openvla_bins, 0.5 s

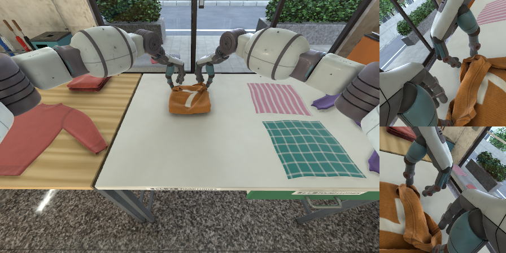R 77 -242 789, -1 66 75, -67 -56 49, 33, tips 22 30 153, 30 84 155, 6 84 154. L -74 -238 792, 0 67 74, -67 55 -50, 35, tips 21 -28 153, 30 -83 154, 6 -83 154. Base. Head 0 48. Camera 1275, 0 -67 -74

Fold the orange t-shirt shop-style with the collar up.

141 106 92 128 128 128 65 128 128 128 128 128 128 128 128 128 115 106 93 128 128 128 66 128 126 128 128 128 128 128 128 128 128 128 128 128 128
